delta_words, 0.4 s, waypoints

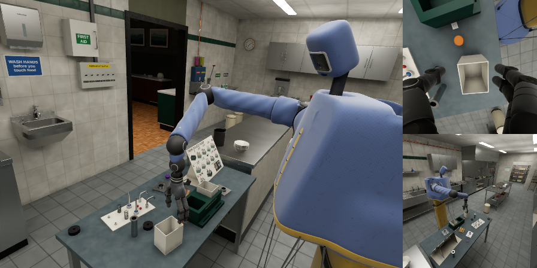R -70 746 909, 1 100 0, 61 0 -79, 107, tips 0 -66 177, 15 64 178, -15 64 178. Base. Camera 921, 3 34 94, 100 -8 0

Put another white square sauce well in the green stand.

R left 22 down 2 near 42 ccw 9 close 1t500501500i500500500m500500500 B500500500
